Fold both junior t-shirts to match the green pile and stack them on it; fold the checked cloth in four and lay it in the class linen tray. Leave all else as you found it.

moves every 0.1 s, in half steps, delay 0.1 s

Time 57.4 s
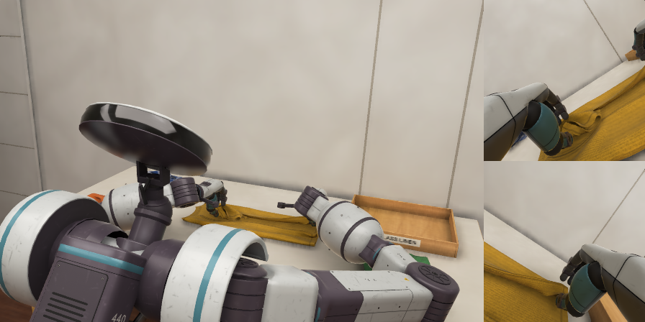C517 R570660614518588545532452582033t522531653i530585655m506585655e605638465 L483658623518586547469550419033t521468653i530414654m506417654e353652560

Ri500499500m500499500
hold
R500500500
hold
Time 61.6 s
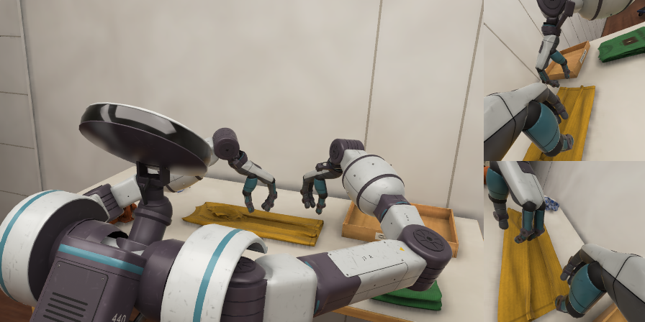C517 R567646604500600500454500589034t522530653i530585654m506585654e603621476 L520644594499600499407499463034t521469653i530415655m506415654e394637576

R505500513500474500500 L556498484499526498500e548494502
R505500513500474500500 L554500485502526499500
R505500513500472500500 L555500487502526499500
R507502512498472501500 L555504487499528498500
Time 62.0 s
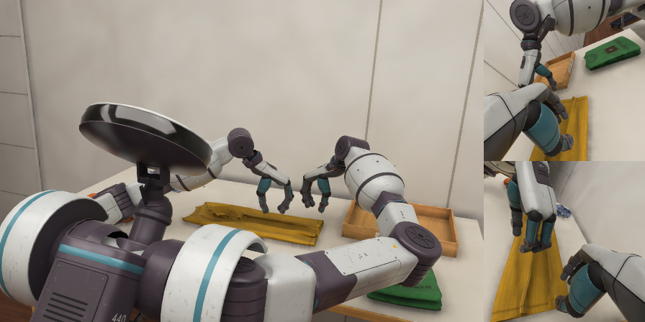C517 R568646607500600500437500578034t522530653i530585654m506585654e600622482 L533643591499600500402499483034t521469653i530415655m506415654e405636576

R508504514498472501500 L557504486499528498500
R508506514500470500500 L559508485500528500500
R508508514499470498500e473486539 L558512483500530500500
R508512514499470498500e470486538 L556518484500530500500
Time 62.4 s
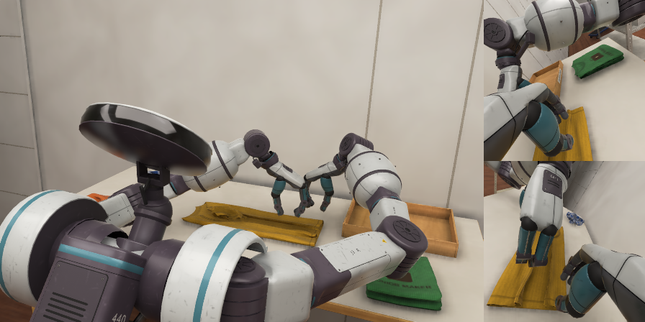C517 R570647610499600500421500562034t522530653i530585654m506585654e594621489 L545644588500600499400500504034t521469653i530415655m506415654e419636575

R506516515500472500500e468490543 L555522487500528500500
R506522515500474500500 L549524487502526499500
R507524512499478498500 L540528488502522499500
R507526506499486498500 L527532491499514498500
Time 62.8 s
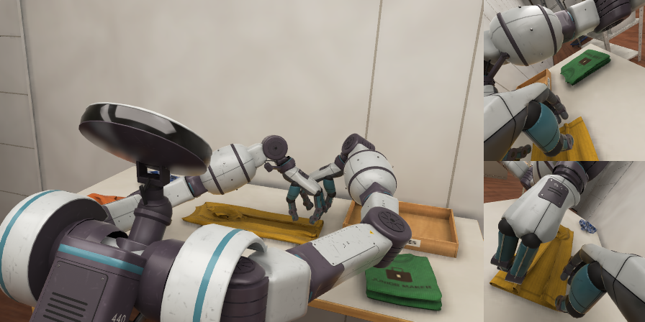C517 R571650613499600500410499543034t522530653i530585654m506585654e587619498 L557649585499600500403499526034t521469653i530415655m506415654e432636573

R503528503499492498500 L517536493499510498500
R505528502499494498500 L511532496500506500500
R501524502 L507526497
R500514500
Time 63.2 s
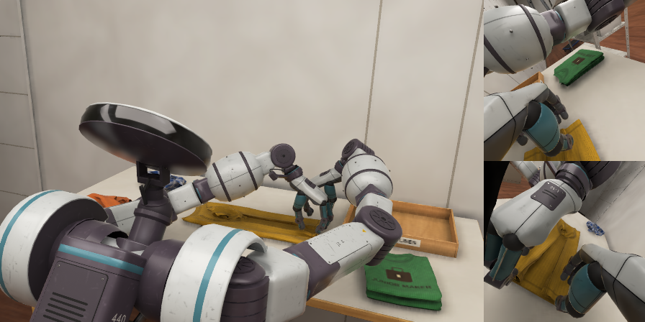C517 R572656614500600500406500535034t522530653i530585654m506585654e584621501 L561656584500600499406500534034t521469653i530415655m506415654e437639571

R500504500500500500500 L500506500
hold
L500500500500502500500
hold
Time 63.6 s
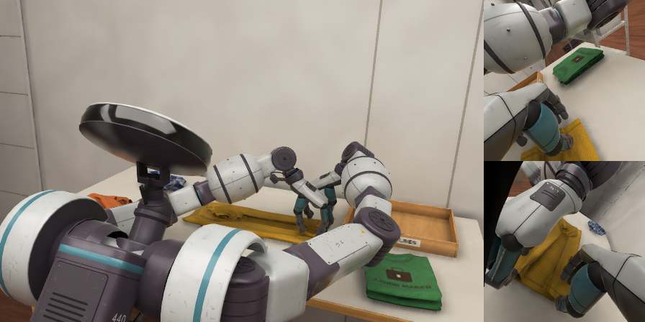C517 R573658614500600500406500535034t522530653i530585654m506585654e584622501 L562658583499600499406500534034t521469653i530415655m506415654e437640570

hold
R500502500 L500502500
R498512501 L496512501
R496526501 L494526502
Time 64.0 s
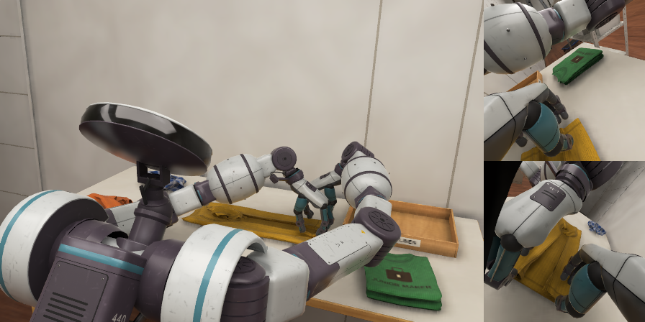C517 R573658614500600500406500535034t522530653i530585654m506585654e584622501 L562658584499600499406500535034t521469653i530415655m506415654e437640570

R494532502 L493534503
R495530504 L495532504
R496522501 L496520501
R498512501 L500510500
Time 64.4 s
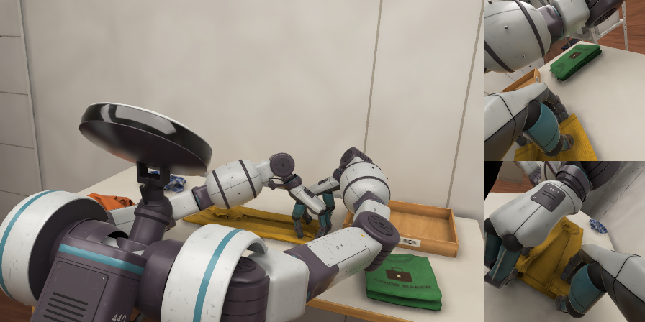C517 R572664614500600499406500535034t522530653i530585654m506585654e583625501 L561664584499600499406500535034t521469653i530415655m506415654e435644570

R502508499 L500508500
hold
Rm500502501 Lm499499500
Ri500501500 Lt500500501
Li500501500m499499501
Ri500502501 Lt501500501
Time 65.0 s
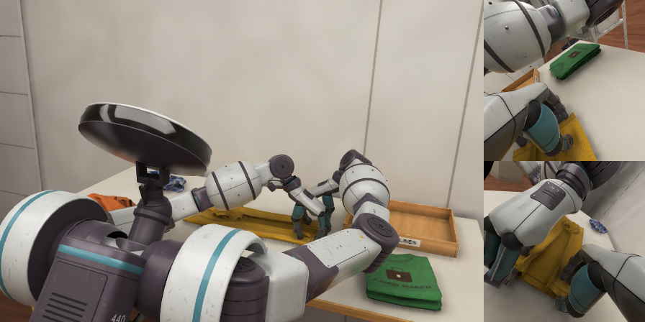C517 R571665614500600500406500535033t522530653i530584654m506584654e583626501 L560665584500600500406500535034t521469653i530415655m505415654e435644570

hold
Rm500502501 L501508502t501501500
R500508500t500501500i500499500m500500501 Lt501498500i500502500m501502500
R498508501t500504500i500495500m500496500 L499508503t501494500i500505500m501506500
R494508502i500495500m500495500 L497508503
R495508504t500504500i500495500m500495500 L495508504t500494500i500505500m500506500
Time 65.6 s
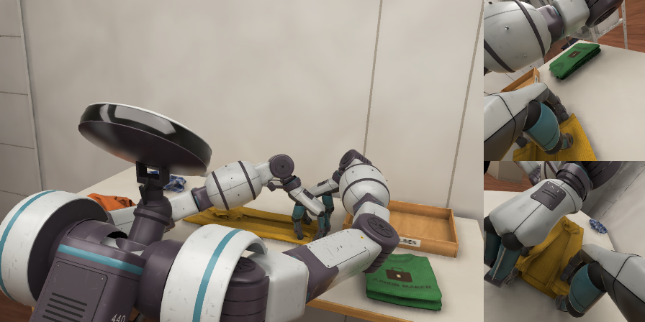C517 R571665614500600500406500535029t522532653i530582655m506582654e583626501 L560665584499600500406499535028t521467654i530418655m506418655e435644570

R495508504t500504500i500495500m500496500 L495508504t500494500i500505500m500506500
R494508502i500495500m500496500 L497508503t500494500i500505500m500506500
R494508502t500503500i500495500m500496500 L496508501t500494500i500505500m500506500
R497510503t500504500i500495500m500497501 L496508501t500493499i500505500m500506499
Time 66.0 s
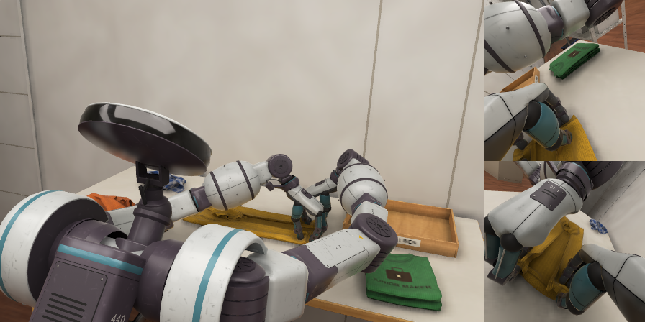C517 R569665615500600500406500535018t522536653i529575654m506576654e583626502 L559665585499600500406499535016t521461654i530424655m506425655e434644570

R497508503i500495500m500497501 L497508503t500493499i500505500m500506499
R496508501t499504500i500496500m500497501 L497508503t501493500i500506500m500506500
R494510502t499504500i500495500m500496500 L495508504t500499500i500506500m500505500
R495510504t500504500i500495500m500496500 L495508504i500507499m500506499
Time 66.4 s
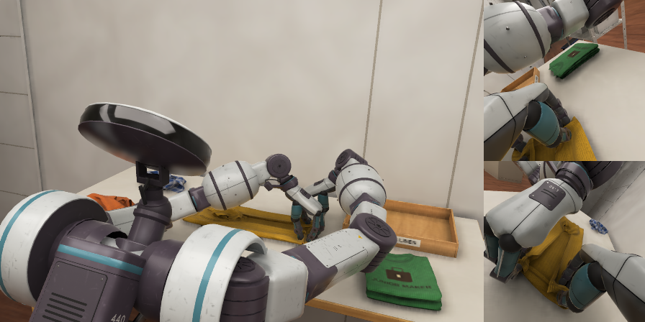C517 R568665615500600500406500535010t522540653i529569654m506571654e582626502 L558665585499600500406500535006t521457654i530429655m506430655e433644570

R495508504t500505500i500495500m500496500 L495508504i500508499m500507499
Rt500506500i500495500m500497501 Li500508499
R500510500t500507500i500495500m500496501 Li500507499m500507499
Rt500503499m500496500 Lt501491498i500505498m500503498
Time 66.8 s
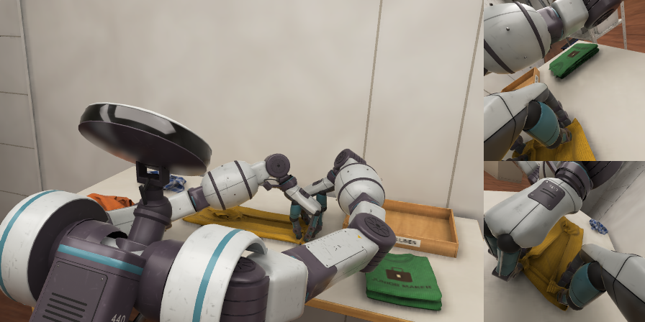C517 R567665616500600500406500535004t521541654i529564655m506566654e582626502 L557665585500600500406500535004t521459654i530434656m506434656e432645570

Rm500495500 Lt502483495i500508496m500505497
R501510502t501511497i500495498m500499499 Lt502476493i499512495m501507496
Rt502519495i500492497m500498498 L499508503t502476493i499513495
Rt503526493i500489496m500496498
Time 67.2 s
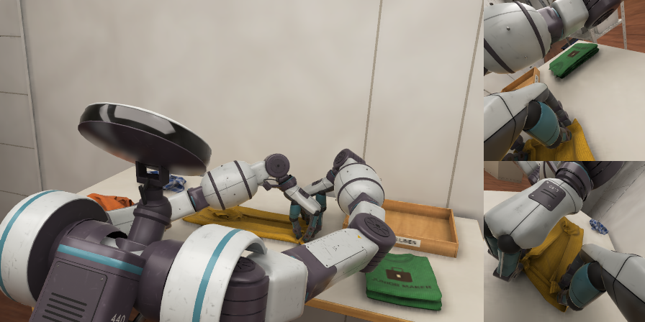C517 R566665616500600500406500535002t521539654i529560654m506563654e582626502 L557665585500600500406500535002t521457654i530435655m506435655e432645570

Rt503526492i499489495m500495497
hold
Rm501495497
hold
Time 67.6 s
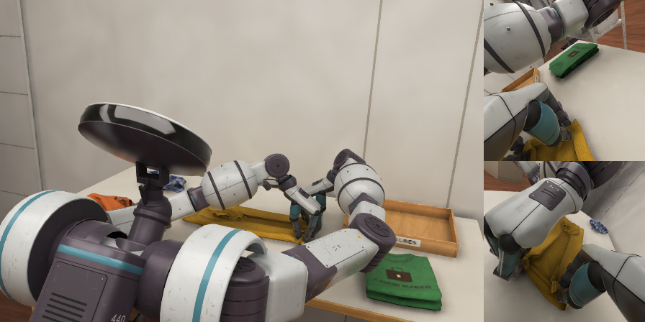C517 R567665616500600500406500535000t520542654i529562655m505564654e582626502 L557665585500600500406500535001t521457654i530436655m506435655e432645570

R503508501
R499502503 L499502503
R497494503 L495494504499498498500
R493482505499500498500 L491484504499498496500m500508496
R487470505499500496500 L485472506499500496500
